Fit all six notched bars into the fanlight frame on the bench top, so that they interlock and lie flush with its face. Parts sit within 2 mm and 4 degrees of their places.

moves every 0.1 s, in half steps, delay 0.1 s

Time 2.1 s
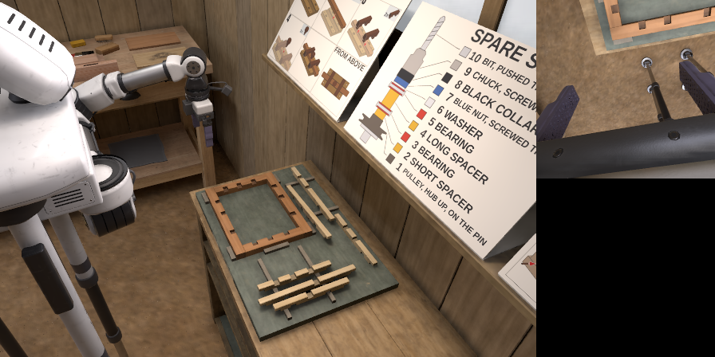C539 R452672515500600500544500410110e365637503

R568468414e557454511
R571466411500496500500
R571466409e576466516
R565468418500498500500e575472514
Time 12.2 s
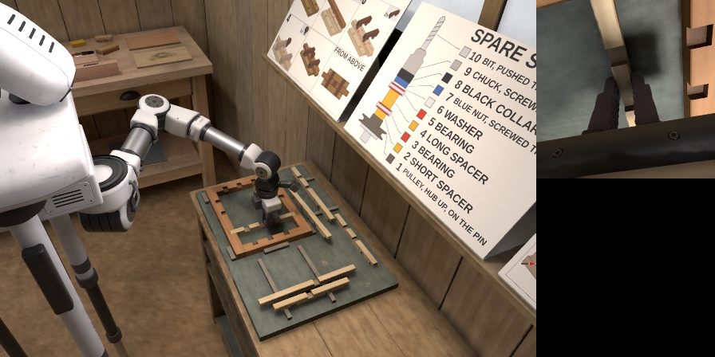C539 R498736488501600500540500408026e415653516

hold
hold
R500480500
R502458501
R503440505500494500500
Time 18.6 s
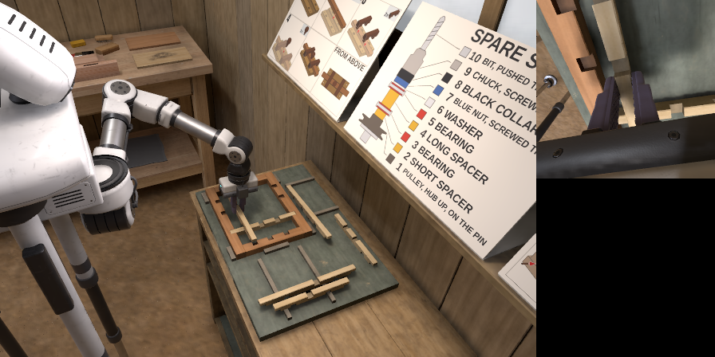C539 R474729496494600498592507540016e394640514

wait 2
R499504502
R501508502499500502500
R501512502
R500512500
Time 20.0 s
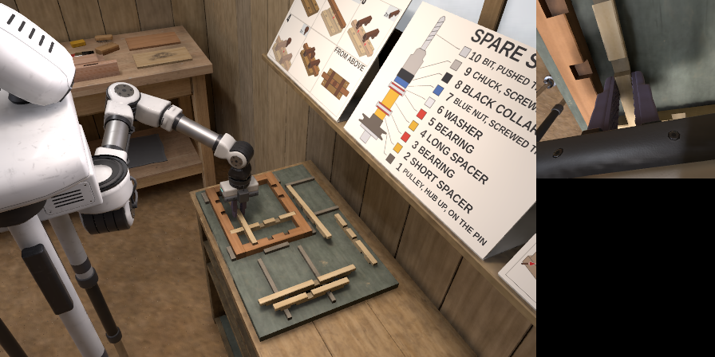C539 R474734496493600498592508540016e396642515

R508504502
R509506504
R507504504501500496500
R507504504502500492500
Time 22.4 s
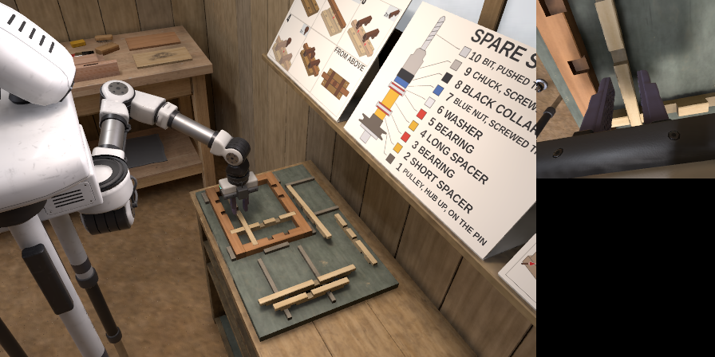C539 R477727496500600500592500540027e393639513

R569478483
R597494476
R613500472
R619502471
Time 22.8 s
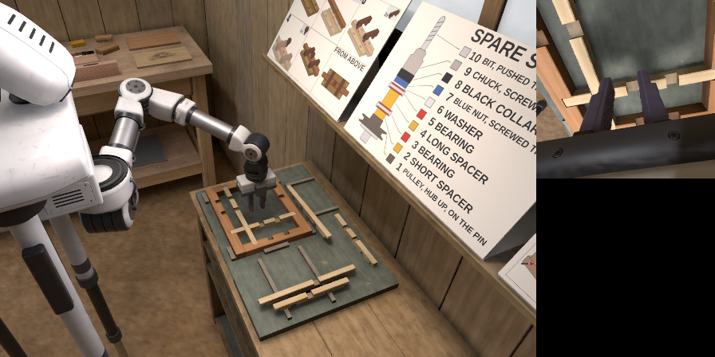C539 R496724491499600500592501540027e412640514

R622500470
R622500470
R622502470
R621502472
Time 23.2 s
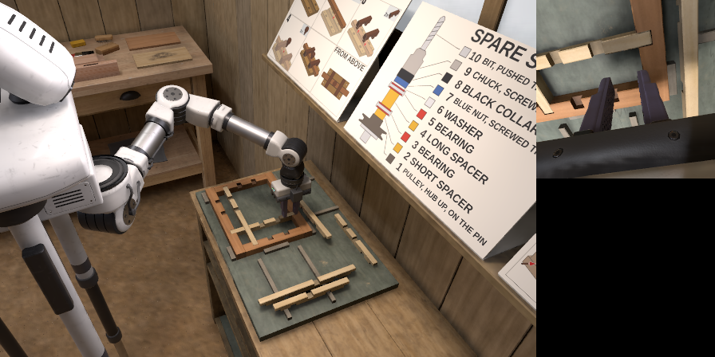C539 R521724485499600500592501540027e437645510

R623500472
R624502470
R619502471
R608504475
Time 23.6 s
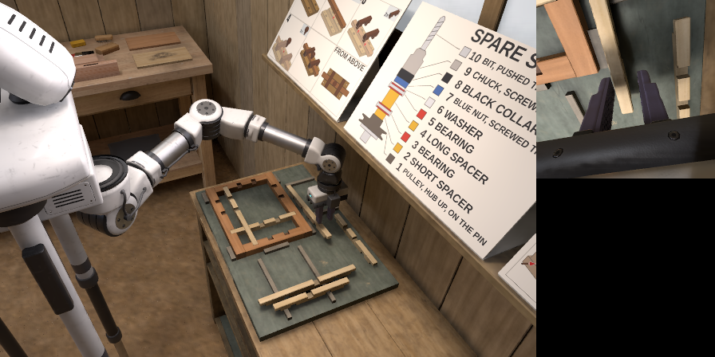C539 R547725478499600499592501540027e461650498

R594502479
R568504487
R541502492
R519502499
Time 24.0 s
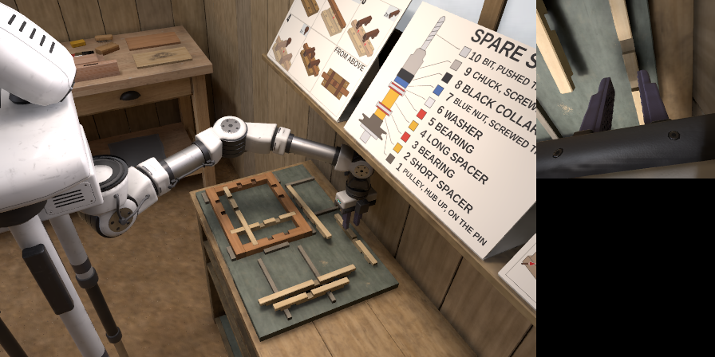C539 R562725474499600499592501540027e473655487

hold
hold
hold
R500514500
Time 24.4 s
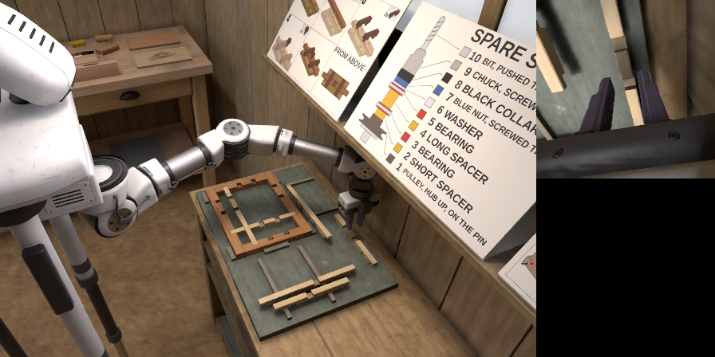C539 R563725474500600500592500540027e474655486

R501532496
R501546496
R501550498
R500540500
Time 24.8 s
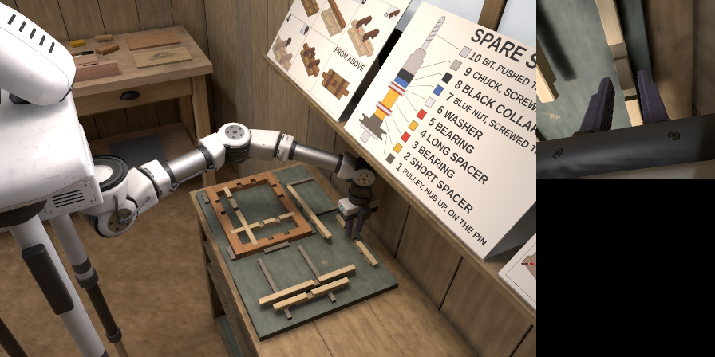C539 R563734474500600500592500540027e475659486

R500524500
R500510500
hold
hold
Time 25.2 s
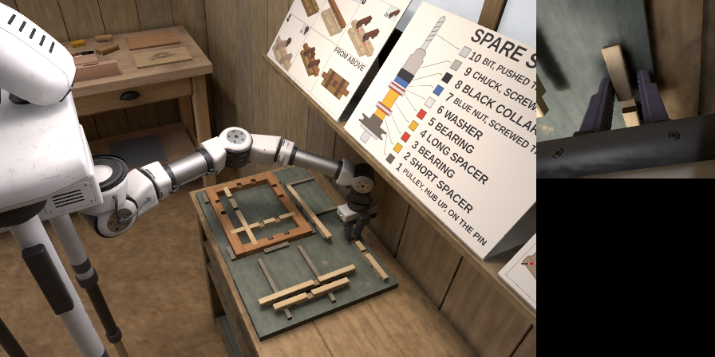C539 R563737474500600500592500540027e475661485

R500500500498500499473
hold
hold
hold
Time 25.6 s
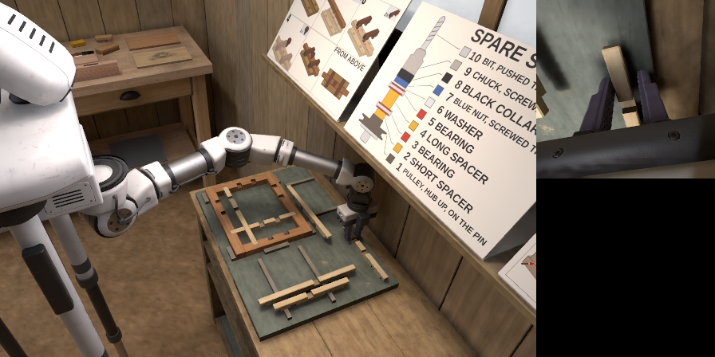C539 R563737474500600499592500540027e475661486

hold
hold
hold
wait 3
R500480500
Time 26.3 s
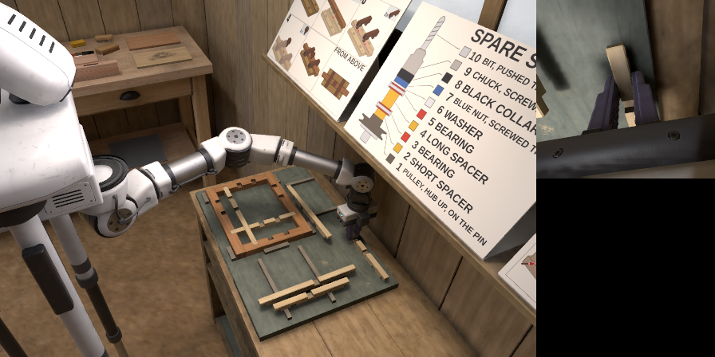C539 R563737474500600499592500540015e475661486

R500458500
R499440502501500498500
R495438503501502498500
R480454511500510500500
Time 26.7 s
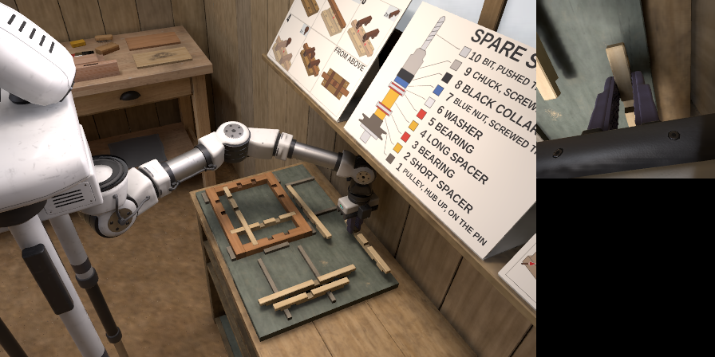C539 R563726474501600499592499539015e473655487

R461476523500522500500
R435490541501536498500
R412496553501550498500
R394498563501558498500
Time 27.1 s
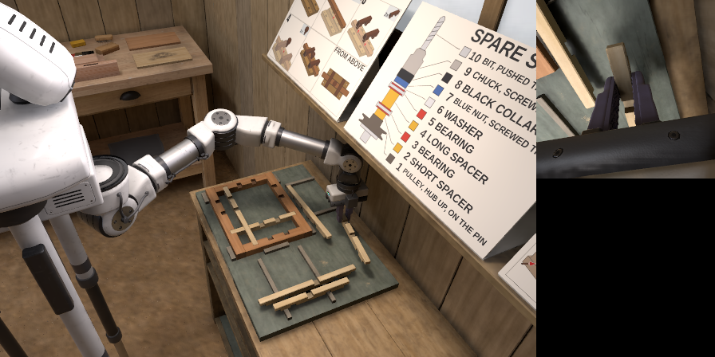C539 R550723482502600500599498515015e460651498

R388500566498564499500
R385500567498566499500
R385500569498566499500
R385500569498564499500
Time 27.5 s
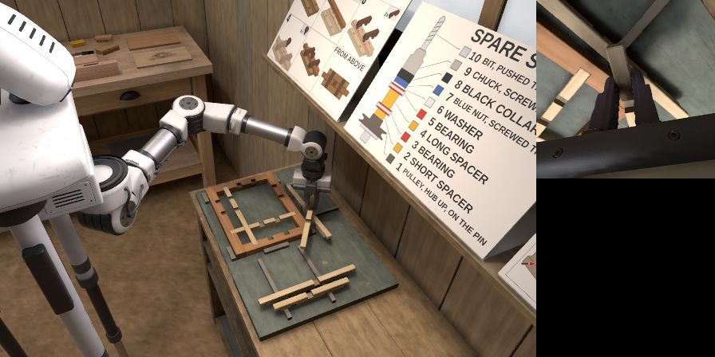C539 R526723496504600499595496468015e435649511

R385500569498564499500
R385500569499566498500
R385500567499566498500
R391502562498562499500
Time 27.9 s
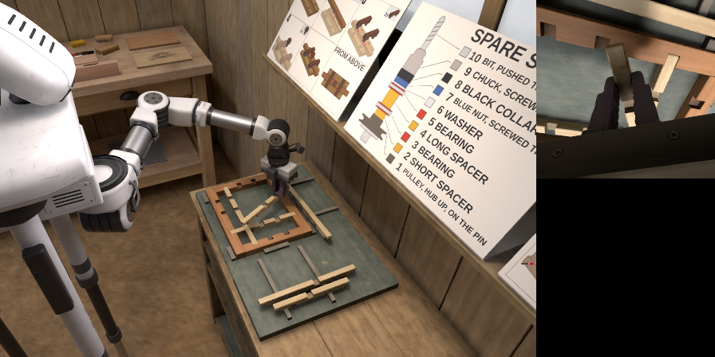C539 R502723511505600496569494428015e409650516

R402506557498556501500
R424520544498544499500
R448530532500530500500
R473530516500516500500
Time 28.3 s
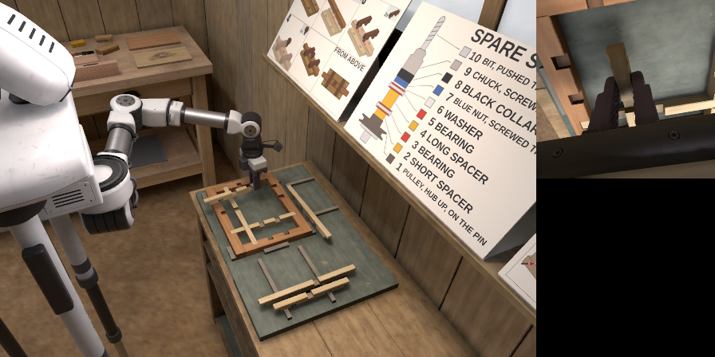C539 R485726521503600494542493410015e394653516

R490522506
R500512500
R500504500
hold
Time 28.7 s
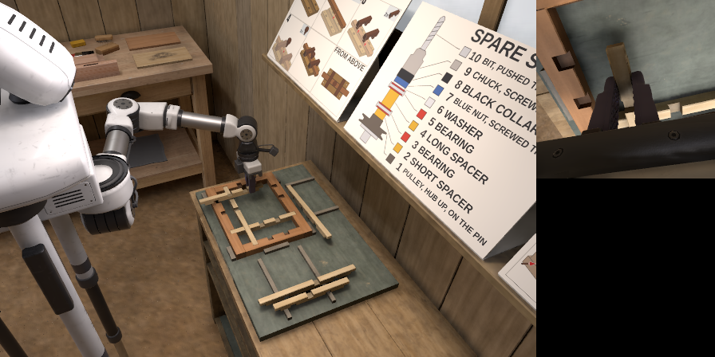C539 R484730522503600494540493409015e393655516

R500500500
hold
R502504501
R501508502
R499510502
R500512500
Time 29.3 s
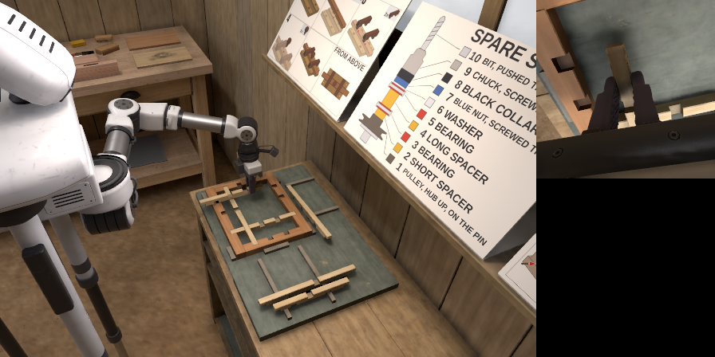C539 R484731522503600494540493409015e393656516

R500512500
R500512500
R500514500
R500514500
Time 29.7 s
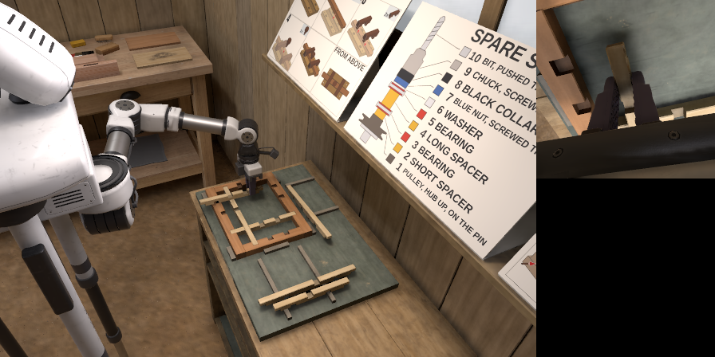C539 R484733522503600494540493409016e394657516

R500510500
R502506501
R499504504502500499500
R498504506
